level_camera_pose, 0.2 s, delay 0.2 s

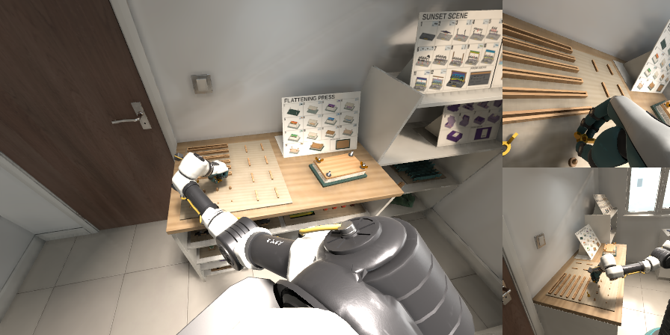R -148 656 549, 2 100 1, 52 -2 85, 7, tips 15 37 124, 23 58 125, 6 59 125, -10 41 57, -21 40 51. Base. Head -40 46. Camera 707, 0 72 69, 100 0 0
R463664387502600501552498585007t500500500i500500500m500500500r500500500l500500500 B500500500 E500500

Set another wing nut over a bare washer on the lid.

R492658388507600505566492574000t503517494i498491496m500492496r499502499l500501499
